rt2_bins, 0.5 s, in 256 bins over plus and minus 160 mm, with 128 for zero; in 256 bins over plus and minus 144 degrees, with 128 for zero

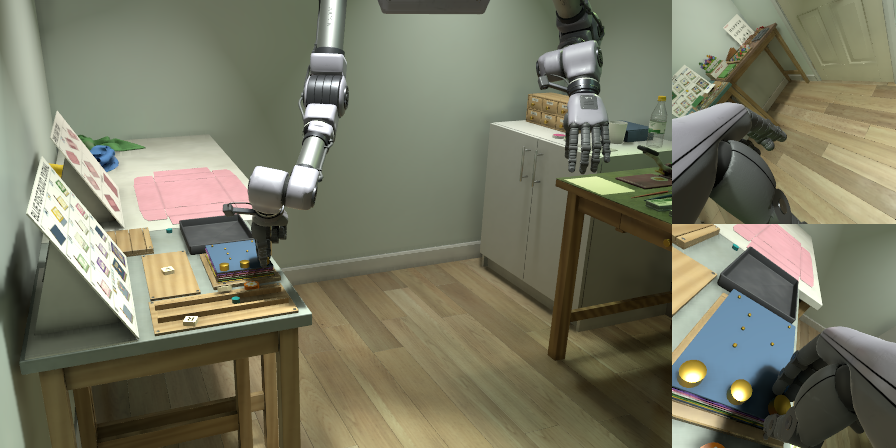R 334 -337 44, -2 0 -100, -96 -29 1, 22, tips 15 28 125, 22 64 125, 5 65 125, -12 43 55, -28 40 51. L 217 314 266, 0 0 -100, -100 0 0, 96, tips 15 12 123, 26 -105 124, 5 -106 125, -16 -106 122, -40 -102 103. Base. Camera 1615 54 595, -93 -16 -33, -17 98 0

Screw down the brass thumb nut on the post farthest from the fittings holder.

0 129 129 132 128 128 157 190 128 127 127 128 130 128 128 129 128 128 126 135 128 127 134 128 128 128 128 128 128 0 128 128 128 128 128 128 128 128 128 128 128 128 128 128 128 128 128 128
